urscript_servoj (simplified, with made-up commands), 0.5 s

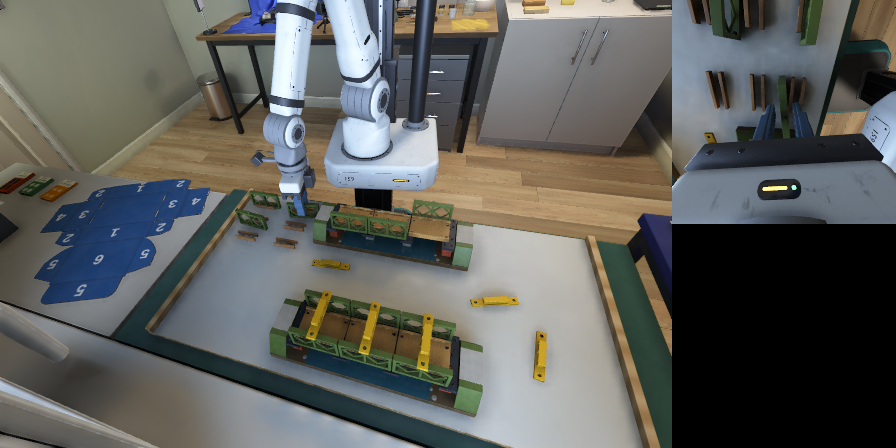R joints 25 13 141 0 26 64, 356 -136 51, 0 0 -100, -100 -3 0, 25. Torso joints 378. Camera 926 112 599, -67 -19 -72, -18 98 -10
servoj([0.4284, 0.2296, 2.4525, -0.0067, 0.4606, 1.1187])
rq_move(198)
set_torso([0.378])

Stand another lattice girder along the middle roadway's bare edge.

servoj([0.4293, 0.2343, 2.4551, -0.0067, 0.4531, 1.1181])
rq_move(255)
